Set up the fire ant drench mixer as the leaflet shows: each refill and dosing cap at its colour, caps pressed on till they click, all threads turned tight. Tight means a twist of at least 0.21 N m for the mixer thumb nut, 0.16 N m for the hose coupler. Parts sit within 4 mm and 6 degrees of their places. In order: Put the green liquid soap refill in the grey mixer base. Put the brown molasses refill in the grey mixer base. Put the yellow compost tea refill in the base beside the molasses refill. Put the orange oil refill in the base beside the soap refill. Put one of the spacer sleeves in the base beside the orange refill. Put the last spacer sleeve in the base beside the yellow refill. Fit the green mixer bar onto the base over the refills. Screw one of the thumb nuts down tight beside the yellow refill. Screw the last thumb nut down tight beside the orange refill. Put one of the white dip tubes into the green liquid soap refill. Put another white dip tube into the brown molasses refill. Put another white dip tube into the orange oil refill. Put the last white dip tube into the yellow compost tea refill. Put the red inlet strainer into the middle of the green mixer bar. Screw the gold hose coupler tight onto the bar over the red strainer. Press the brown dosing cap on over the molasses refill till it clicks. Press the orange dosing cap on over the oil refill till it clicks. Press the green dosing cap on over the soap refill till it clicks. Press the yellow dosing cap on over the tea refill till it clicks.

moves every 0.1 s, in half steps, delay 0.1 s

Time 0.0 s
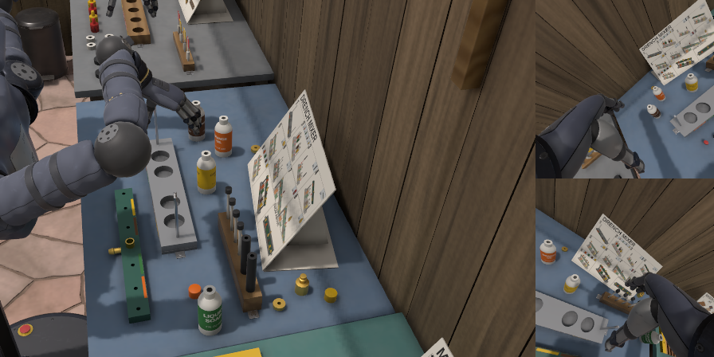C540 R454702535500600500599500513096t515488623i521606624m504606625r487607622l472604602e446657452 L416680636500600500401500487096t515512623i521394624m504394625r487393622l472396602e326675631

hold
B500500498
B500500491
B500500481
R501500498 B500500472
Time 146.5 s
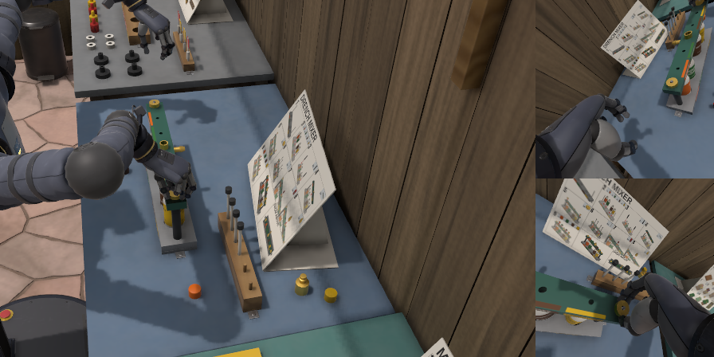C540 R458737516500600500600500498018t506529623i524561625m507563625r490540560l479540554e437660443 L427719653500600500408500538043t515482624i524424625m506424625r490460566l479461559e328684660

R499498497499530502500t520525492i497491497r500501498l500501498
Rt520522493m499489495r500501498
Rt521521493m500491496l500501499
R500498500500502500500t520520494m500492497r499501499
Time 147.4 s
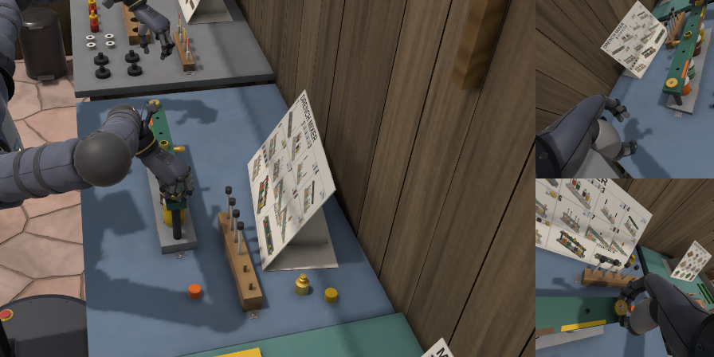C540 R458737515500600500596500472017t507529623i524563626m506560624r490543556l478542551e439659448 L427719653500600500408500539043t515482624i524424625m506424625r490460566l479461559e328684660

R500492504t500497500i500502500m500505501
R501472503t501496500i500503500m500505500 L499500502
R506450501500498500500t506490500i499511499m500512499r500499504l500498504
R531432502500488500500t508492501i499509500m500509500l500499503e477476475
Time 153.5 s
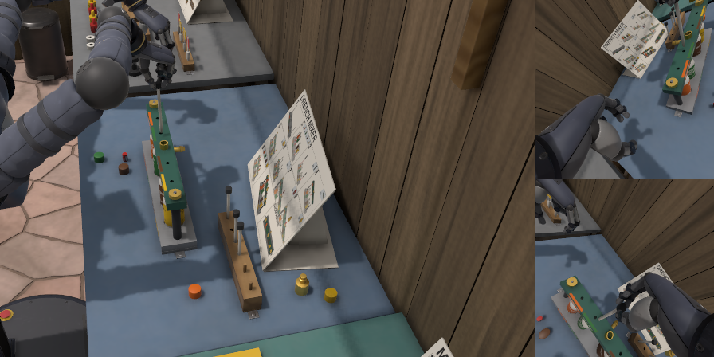C540 R440701581500600500580500560008t515534624i525556626m507558625r490543556l478541551e432645485 L427719653500600500408500539043t515482624i524424625m506424625r490460566l479461559e328684660

R496502507
R495504509e495496509
R497504510e495496509
R495504509
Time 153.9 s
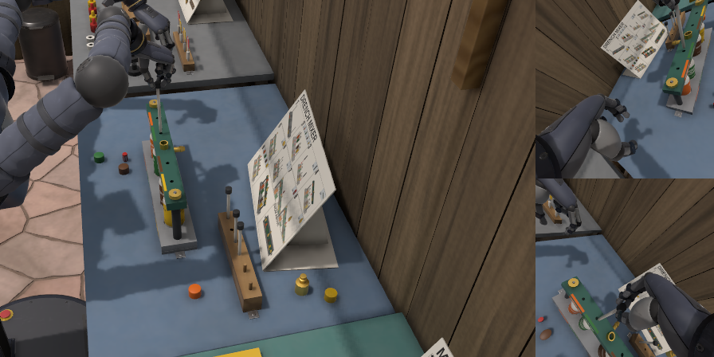C540 R440702582500600500580500560008t515534624i525556626m507558625r490543556l478541551e432645487 L427719653500600500408500539043t515482624i524424625m506424625r490460566l479461559e328684660

R497506505
R500510500
R501512498
R500512500
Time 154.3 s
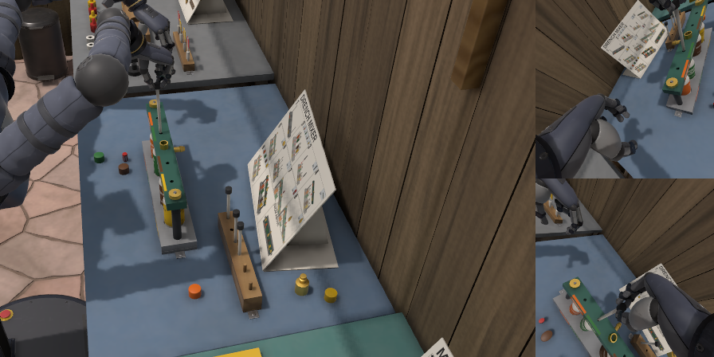C540 R439704583500600500580500560008t515534624i525556626m507558625r490543556l478541551e431645488 L427719653500600500408500539043t515482624i524424625m506424625r490460566l479461559e328684660

R500510500
R500506500
hold
hold
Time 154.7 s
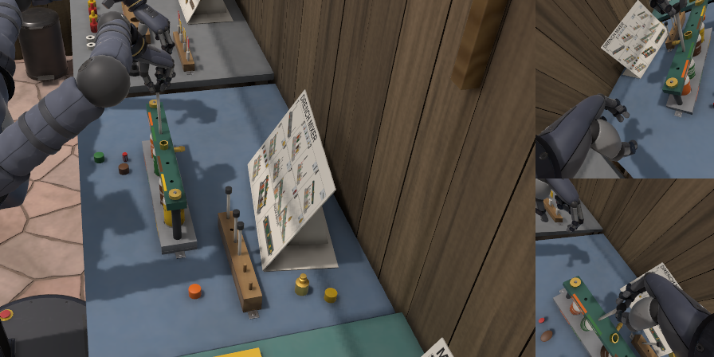C540 R439706583500600500580500560008t515534624i525556626m507558625r490543556l478541551e432646488 L427719653500600500408500539043t515482624i524424625m506424625r490460566l479461559e328684660

hold
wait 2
R501522491
R502544485
R504562486
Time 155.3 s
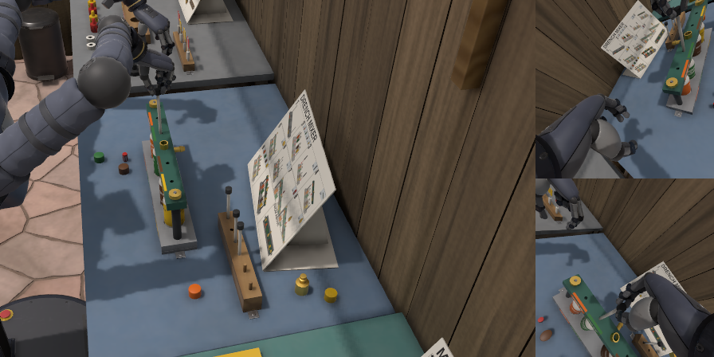C540 R439709582500600500580500560008t515534624i525556626m507558625r490543556l478541551e433647488 L427719653500600500408500539043t515482624i524424625m506424625r490460566l479461559e328684660

R502572492
R499578497
R500576500e512524516
R500568500
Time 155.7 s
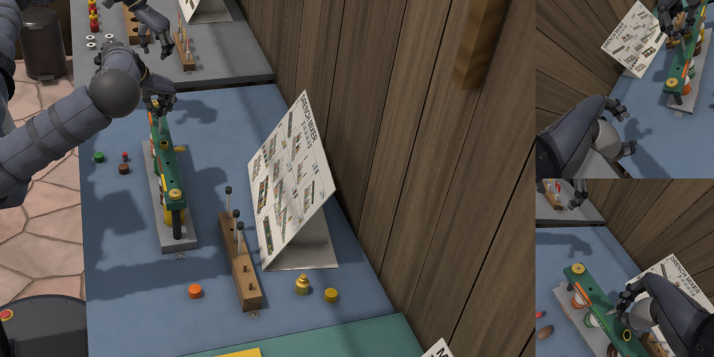C540 R440723581500600500580500560008t515534624i525556626m507558625r490543556l478541551e436652489 L427719653500600500408500539043t515482624i524424625m506424625r490460566l479461559e328684660

R499556497
R499540497
R500526500
R500514500
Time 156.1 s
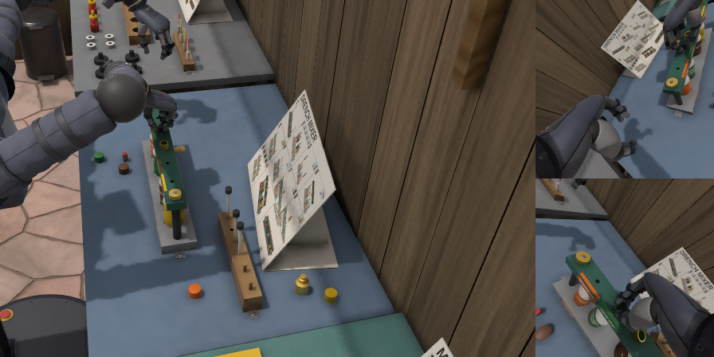C540 R440736580500600500580500560008t515534624i525556626m507558625r490543556l478541551e438657492 L427719653500600500408500539043t515482624i524424625m506424625r490460566l479461559e328684660

hold
hold
R500498500t502510498i498494498m499496499
R500496500t501503499i499498499m500499499
Rt500499500i500501500m500501500
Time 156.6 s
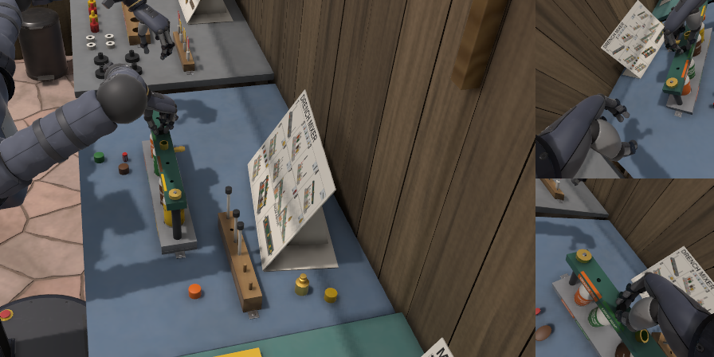C540 R440737581500600500580500560008t515533625i525556626m506558625r490543556l478541551e438658493 L427719653500600500408500539043t515482624i524424625m506424625r490460566l479461559e328684660

R501494498t500498500i500502500m501502500
R501478498t500497500i500503500m500503500
R504460493t500496500i500504500m500504500
R519452472t500489499i500515499m500512500r500498504l500500503
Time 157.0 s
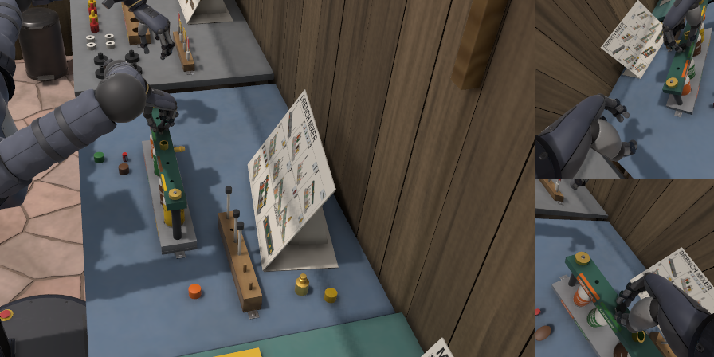C540 R440735581500600500580500560013t515531625i525558626m507560625r490543556l478541551e438657492 L427719653500600500408500539043t515482624i524424625m506424625r490460566l479461559e328684660

R537452448t500489499i499515499m500513500r500499504l500499503
R558460425r500498507l501498506
R568470410t500496500l500499504e505496396
R572482403r500500504l500500503e502504393
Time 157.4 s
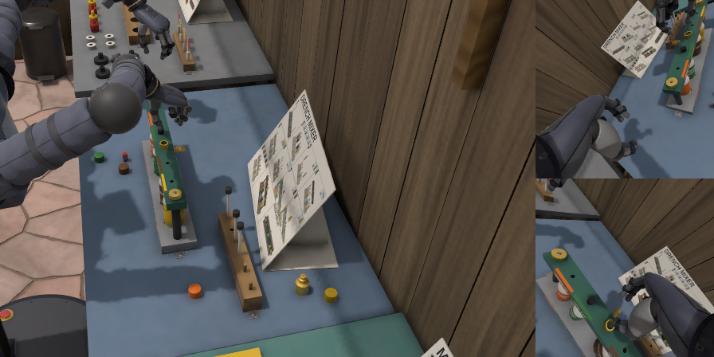C540 R448725570500600500580500560038t515520624i524573625m507573625r490541560l478540554e439653478 L427719653500600500408500539043t515482624i524424625m506424625r490460566l479461559e328684660

R572488403r500500502l500500502e498512395
R572494403500500500500r500500502e495520400
R572498403e491526404 L500500500
R573504402r500500501l500500501e488530412
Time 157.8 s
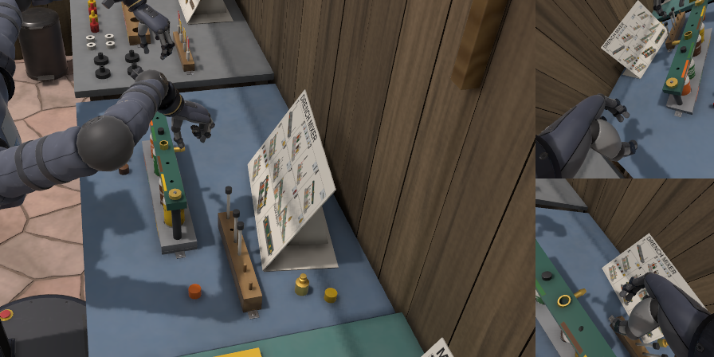C540 R466722546500600500580500560041t515519624i524574625m507574625r490541565l478540558e439656454 L427719653500600500408500539043t515482624i524424625m506424625r490460566l479461559e328684660

R572508403e486534420
R572514403e484536428
R570520407l501499501e484538435
R564528414e488536449
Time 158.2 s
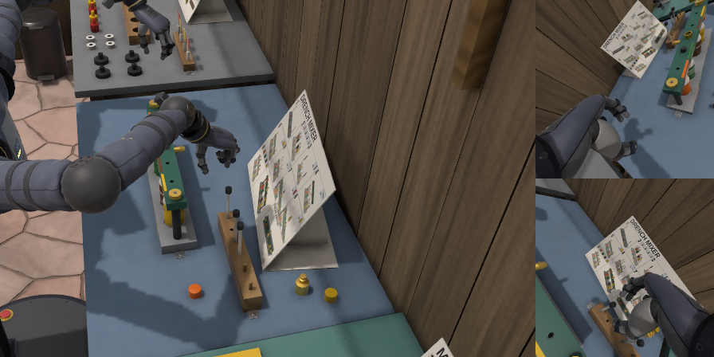C540 R483724524500600500580500560041t515519624i524574625m507574625r490541565l478540559e436663436 L427719653500600500408500539043t515482624i524424625m506424625r490460566l479461559e328684660

R557536426e492534463
R540542447e494530474
R523546469e499524486
R510538487
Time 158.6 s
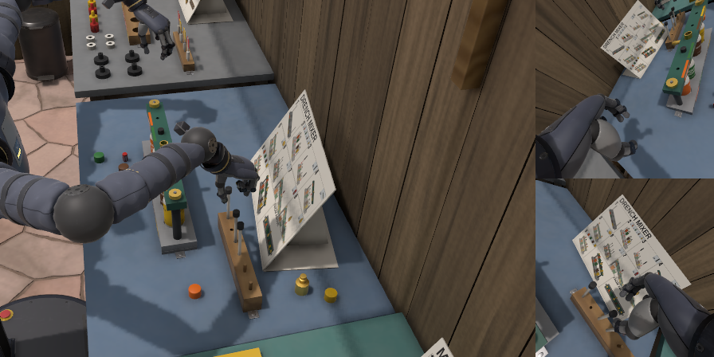C540 R493733510500600500580500560041t515519624i524574625m507574625r490541566l479539560e434671427 L427719653500600500408500539043t515482624i524424625m506424625r490460566l479461559e328684660

R502526497
R500514500
hold
hold
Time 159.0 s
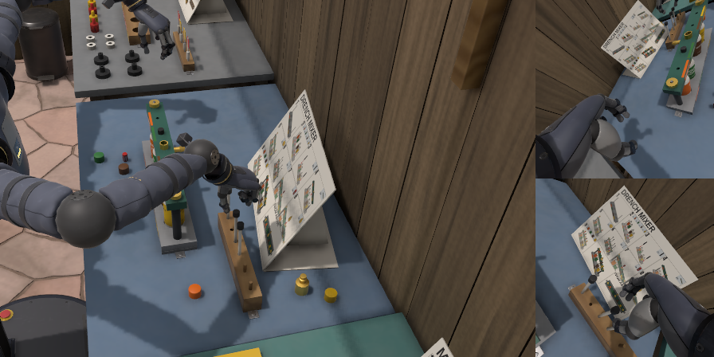C540 R494738509500600500580500560041t515519624i524574625m507574625r490541566l479539560e434674426 L427719653500600500408500539043t515482624i524424625m506424625r490460566l479461559e328684660

R500514500t500504500i500497500m500496500
R500528500t500505500i500496500
R500530500i500496500m500495500
R500522500t500504500i500496500m500495500
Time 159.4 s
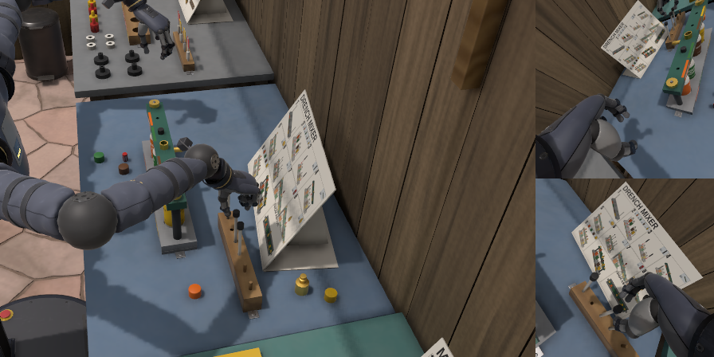C540 R494742509500600500580500560034t515522624i524571625m507571625r490541566l479539560e435675427 L427719653500600500408500539043t515482624i524424625m506424625r490460566l479461559e328684660

Rt500503500i500496500m500495500
R498502499t500503500i500496500m500495500
Rt500504500i500496500m500495500
Rt500504500i500496500m500495500
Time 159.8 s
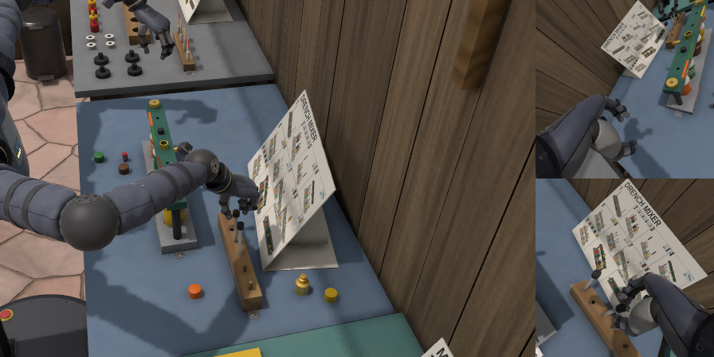C540 R494744509500600500580500560026t515525624i524567625m507566625r490541566l479539560e435676427 L427719653500600500408500539043t515482624i524424625m506424625r490460566l479461559e328684660

Rt500504500i500496500m500495500
Rt500504500i500496500m500495500
Rt500504500i500496500m500495500
Rt500504500i500496500m500495500
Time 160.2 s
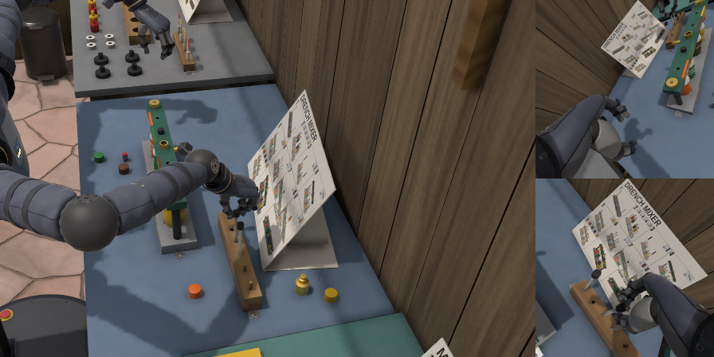C540 R494744509500600500580500560015t515531624i524562625m507559625r490541566l479539560e435676427 L427719653500600500408500539043t515482624i524424625m506424625r490460566l479461559e328684660

Rt500502500i500496500m500497500
Rt499499500i500496500m499500500
Ri500495500
Rt500505499i499500500m500497499
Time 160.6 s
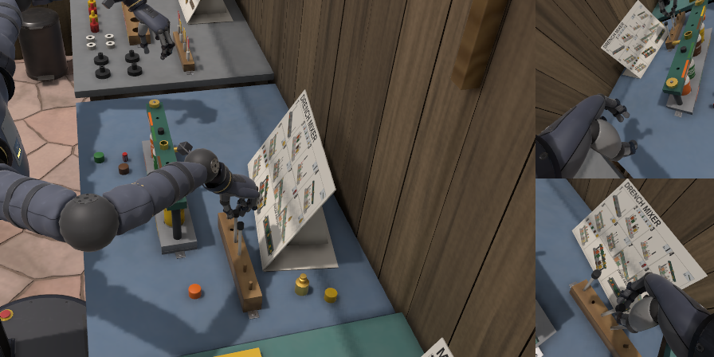C540 R494744509500600500580500560012t515530625i524558625m506557626r490541566l479539560e435676427 L427719653500600500408500539043t515482624i524424625m506424625r490460566l479461559e328684660

Rt501511497i499499499m500495498r500500499l500501498
Rt501510498i499500499r500500497l500500497
Rt501509498i499497499
Ri499496499m500495498r500500497l501500497
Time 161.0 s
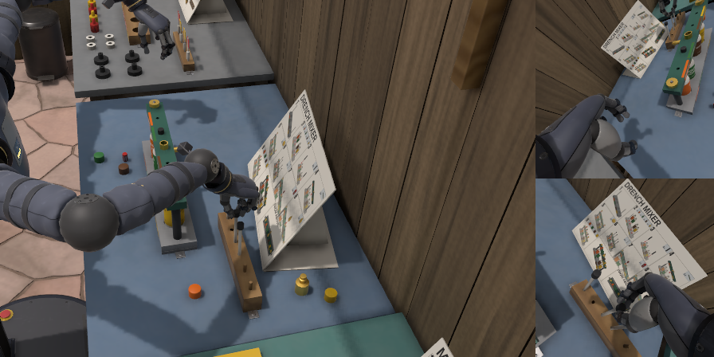C540 R494744509500600500580500560010t515533624i524558625m506556626r490541564l479539558e435676427 L427719653500600500408500539043t515482624i524424625m506424625r490460566l479461559e328684660

Rr500500497
R500496500t500509498l501501498
R500476500r499500497l500500498
R500454500l500500498
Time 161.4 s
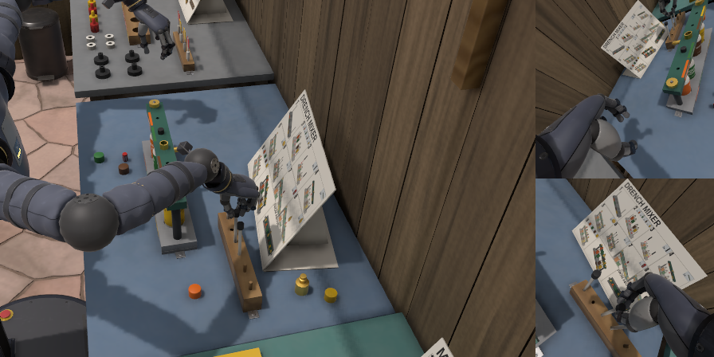C540 R494743509500600500580500560010t516533625i523558626m507556626r491541561l480540555e435676427 L427719653500600500408500539043t515482624i524424625m506424625r490460566l479461559e328684660

R500440500t501509497m499494497r500501497l500500498
R497432501t501510497i499495498l500501498e489472498
R495420504r500501498e488468500
R490410510e489468503
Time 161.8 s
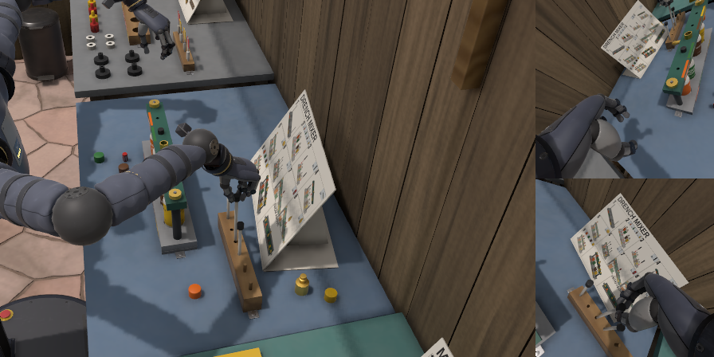C540 R494729509500600500580500560009t516533624i523558625m506556625r490541558l479540552e433672426 L427719653500600500408500539043t515482624i524424625m506424625r490460566l479461559e328684660

R472404525e488458509
R453402542t500508498i500496499m500496498r500501499l500501499e489450519
R437410556e491450527
R428424564e493450533
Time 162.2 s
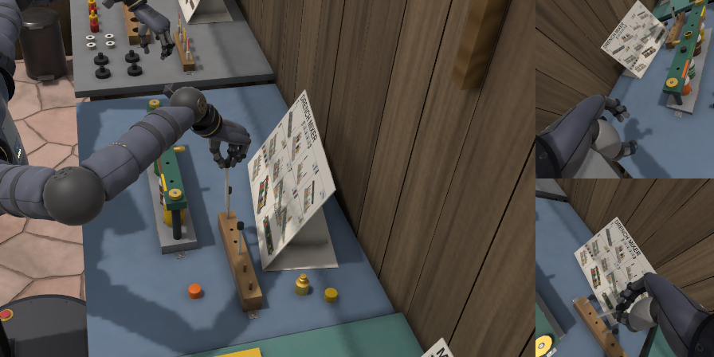C540 R486708516500600500580500560009t516533625i524558625m506556625r490542556l478541551e431663428 L427719653500600500408500539043t515482624i524424625m506424625r490460566l479461559e328684660

R420438569t500509497m500495498r499501500e491448539
R416452574t500510497i499495498e493448544
R414464577t500511497m500494498e493450552
R414474577e493454556
